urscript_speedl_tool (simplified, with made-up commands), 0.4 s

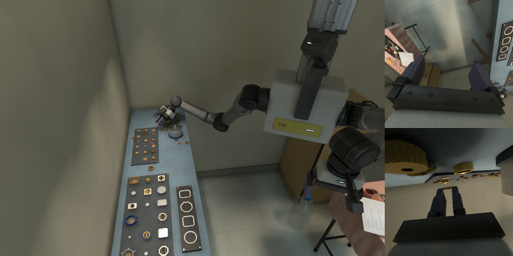R -225 862 1215, -63 55 -55, 66 0 -76, 16. L 359 528 394, 0 100 0, -93 0 36, 94. Camera 914, -1 60 80, 100 1 0

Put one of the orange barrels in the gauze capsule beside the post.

right: speedl(in_tool([0.020, 0.067, -0.032, -0.18, 0.01, -0.13]), a=5)
right: rq_move(220)
left: speedl(in_tool([0.000, 0.000, 0.000, 0.00, 0.00, 0.00]), a=5)
left: rq_move(0)
